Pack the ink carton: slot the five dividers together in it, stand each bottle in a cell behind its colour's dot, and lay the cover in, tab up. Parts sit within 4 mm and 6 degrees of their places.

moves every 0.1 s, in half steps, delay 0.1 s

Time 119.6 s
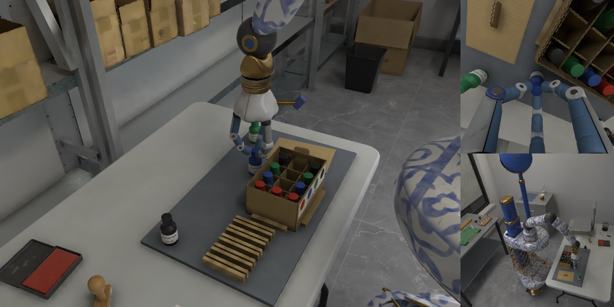C536 R511625429501600499449500414015t500483645i513507645m487507645e555498406

R500496500t500508497i490494495m510494495
R500478500
R500456498
R503440496
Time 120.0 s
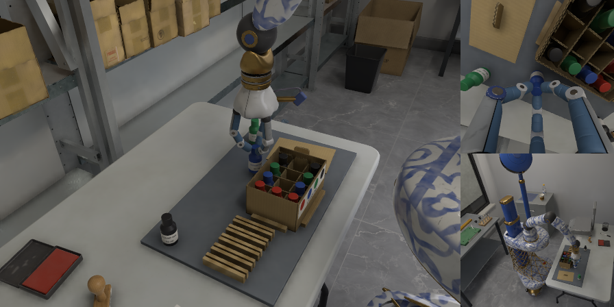C536 R511620429500600499449500414014t500484645i513507645m487507645e557495405

R505430491
R512430475
R518436460
R528456447
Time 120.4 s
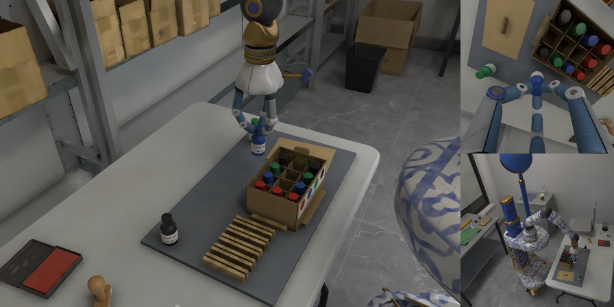C536 R514606424500600500449500414014t500484645i513507645m487507645e564484398

R533476438
R531492436
R529502437e505474464
R528508445
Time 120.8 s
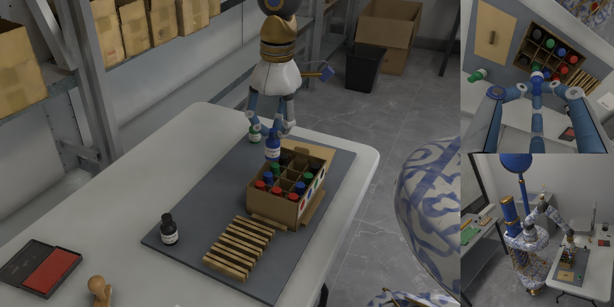C536 R521603410500600500449500414014t500484645i513507645m487507645e567476390

R522510457
R514508470
R508506483
R505504493
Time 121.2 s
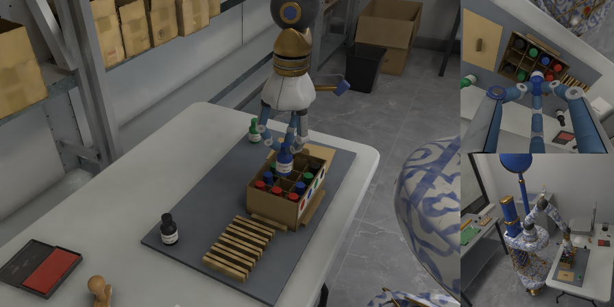C536 R524605403500600500449500414014t500484645i513507645m487507645e567475386

hold
hold
hold
R498510500502500500500
R498522498
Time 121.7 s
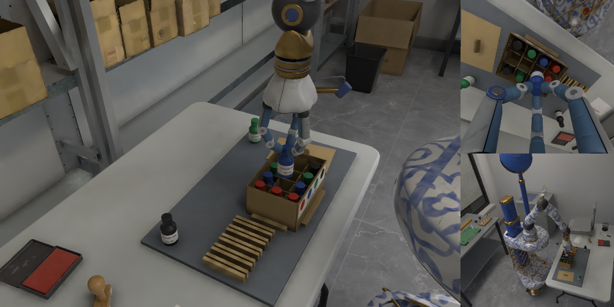C536 R524606403500600500449500414014t500484645i513507645m487507645e566475387

R500532498
R502540500
R500546500
R500550500
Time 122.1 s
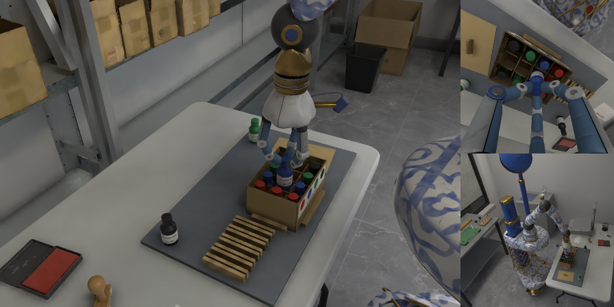C536 R524615402501600500449501414014t500484645i513507645m487507645e560480389

R500548500
R500540500
R500528500
R500516500t500506497i493495496m507495496
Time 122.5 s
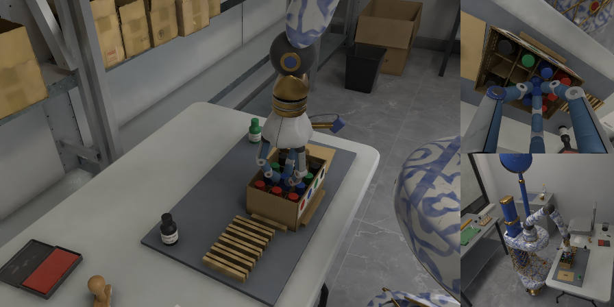C536 R524624402501600500449501414014t500484645i513507645m487507645e554486391

R500508500t500502499i497498499m502498499
Rt500499500i501500500m499500500
Rt500499500i501501500m499501500
hold
hold
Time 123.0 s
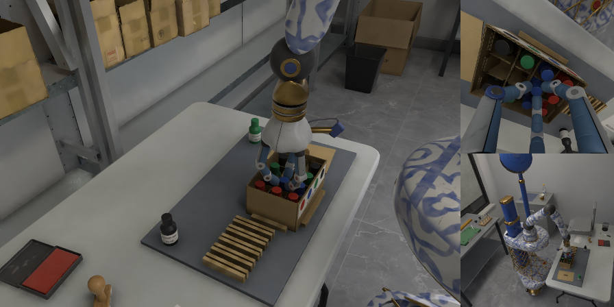C536 R524625402501600500449501414018t500482645i514508645m486508645e554487391

hold
Rt500497500i502501500m498501500
hold
R500498500t500498500
Ri503502501m497502501
R500488500t500499501m497502501
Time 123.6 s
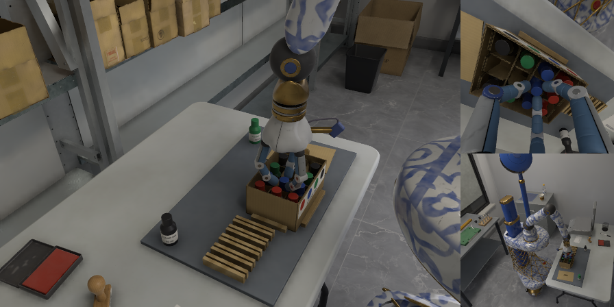C536 R524624402500600500449501414023t500479645i516509645m484509646e554487391

R500470500i503502501m497502501
R493460495500504500500t500499501
R475464488500512500500t500499500
R452476481500520500500
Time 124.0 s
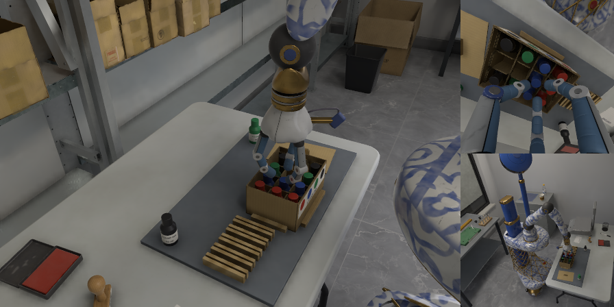C536 R522617401500600501445501416028t500478646i519511646m481511646e557482389

R429486472500524500500
R412494463500524500500
R407502458498524500500
R405508458498524502500
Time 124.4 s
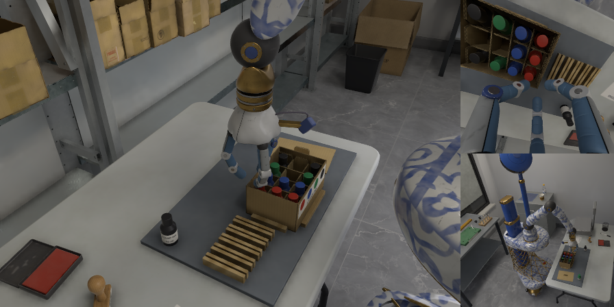C536 R504616394501600500431501428028t500478646i519511646m481511646e548486382

R403510460500524502500
R401512460500526502500
R403512458500526502500
R414512464500524502500
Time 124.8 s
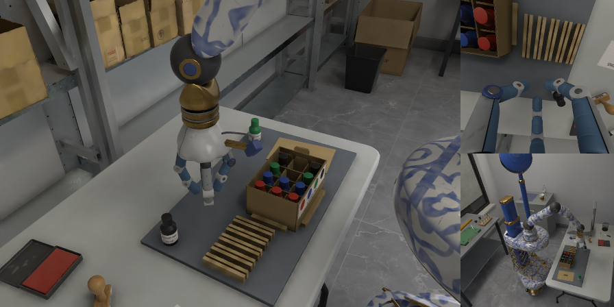C536 R485618386501600500420501441028t500478646i519511646m481511646e539494377

R428512469500524502500
R447510478500520502500
R468504485500514502500
R483502493500508502500
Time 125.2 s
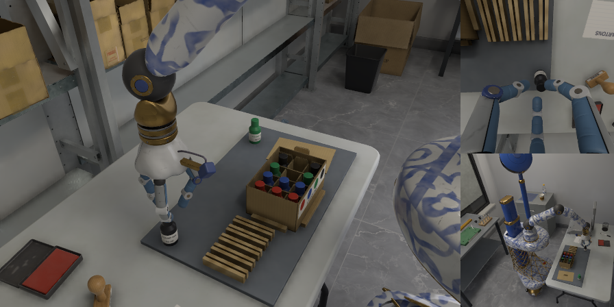C536 R470620379501600500411501455028t500478646i519511646m481511646e531505371

hold
hold
R500500500
hold
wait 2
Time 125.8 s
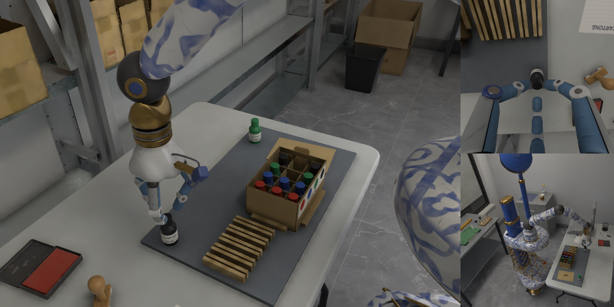C536 R469621379500600500410500457028t500478646i519511646m481511646e530505371

R500510500
R500520500t500502500i498499500m502499500
R500522500i497498499m503498499
R502516500t500505498i493496497m508496497
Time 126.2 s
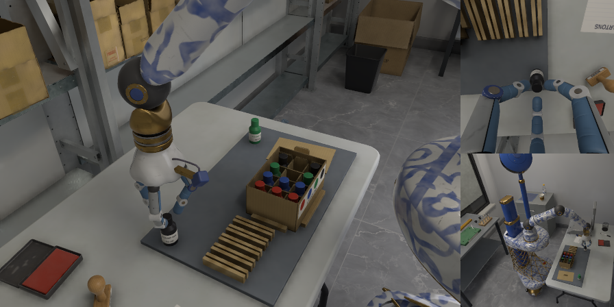C536 R469624379500600500410500456025t500479646i518510646m482510646e529508371

Rt500501500i499499500m501499500
Rt500504499i496497499m504497499
R500500500t500506497i492495496m508496496
Rt500507497m508495496
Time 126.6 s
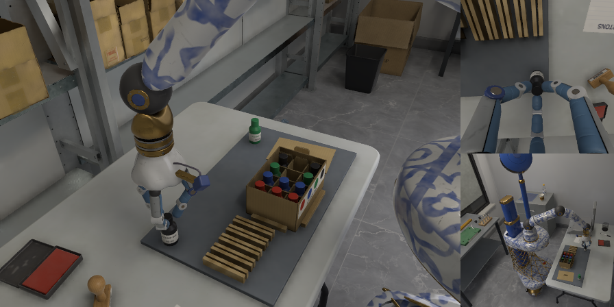C536 R469625379500600500410500456018t500482645i515508645m486508645e529508371

Rt500508497i490495495m510495495
R500492500
R500478500
R507468505500504500500
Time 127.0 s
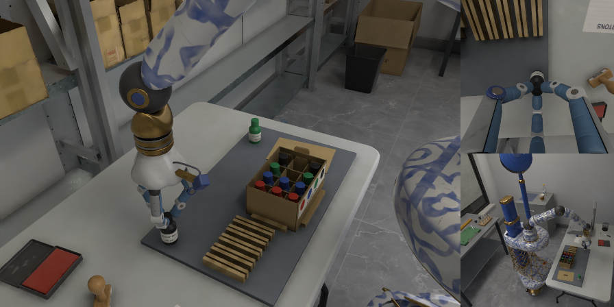C536 R469623379500600500410500456014t500484645i513508644m487507645e529507371

R520462513500508500500
R541460524500512500500
R559458537500514500500
R572458545500514498500
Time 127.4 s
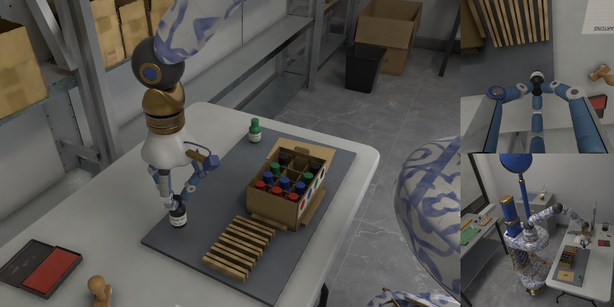C536 R477615384499600500407499464014t500484645i513508644m487507645e536496373

R578462548500514498500e547444511
R580464548500514498500
R582468550500514498500
R584474550498514498500
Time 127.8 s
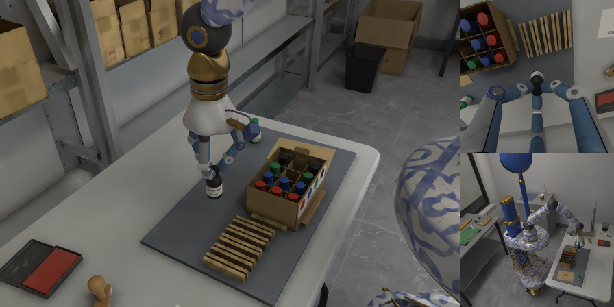C536 R495607395500600500403500475014t500484645i513508644m487507645e547484376

R580482550498514498500
R582488550500514498500
R582494550500514498500
R582498550500514498500
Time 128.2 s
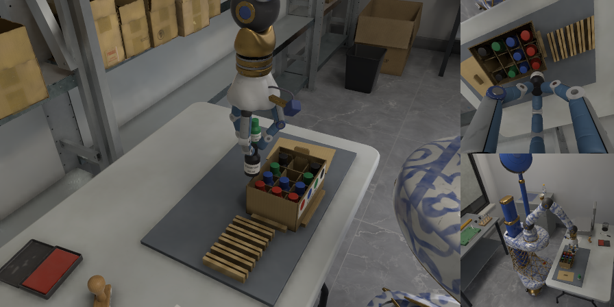C536 R513604406500600500401500485014t500484645i513508644m487507645e558478381

R578502548500514500500
R573504543500514500500
R561504537500516498500
R545502527500512498500
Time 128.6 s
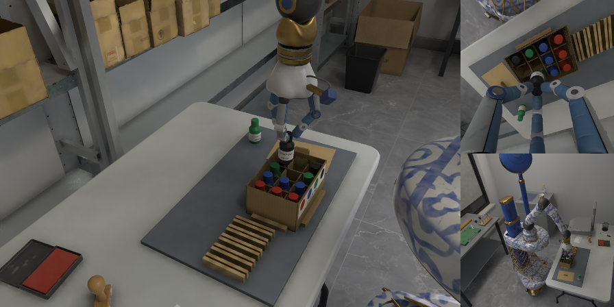C536 R529605415500600500400500497014t500484645i513508644m487507645e565475385

R530502518500508498500
R515502510
R505502505500502500500
hold
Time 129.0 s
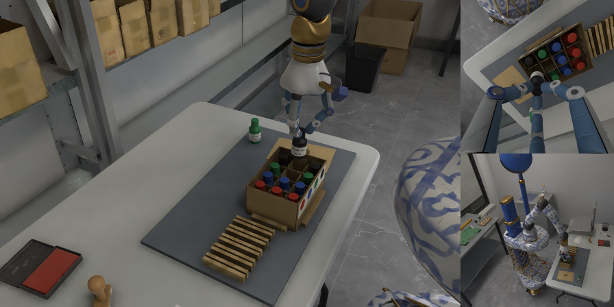C536 R533605418500600500400500501014t500484645i513508644m487507645e567475387

hold
hold
R498510500500500498500
R498522500
R500532500502500498500
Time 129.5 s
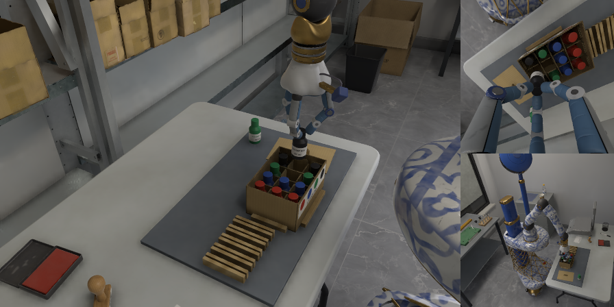C536 R533607418501600500400501501014t500484645i513508644m487507645e565476388

R500540500
R500546498500500500500
R500550500
R500546500
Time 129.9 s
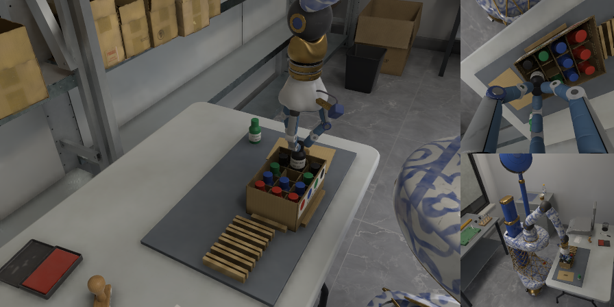C536 R533616418502600500400502501014t500484645i513508644m487507645e559482392

R500536500
R500526500
R500518500t500505498i493496497m507496497
R500508500t500502499i498499499m502499499
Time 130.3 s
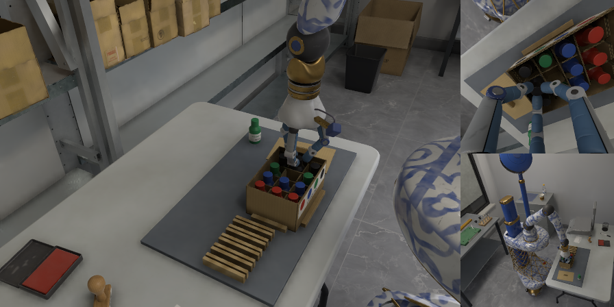C536 R533623418502600500400502501014t500484645i513508644m487507645e557486394

Rt500499500i501500500m499500500
Rt500499500i501501500m499501500
hold
hold
R500480500t500499500i501500500m499500500
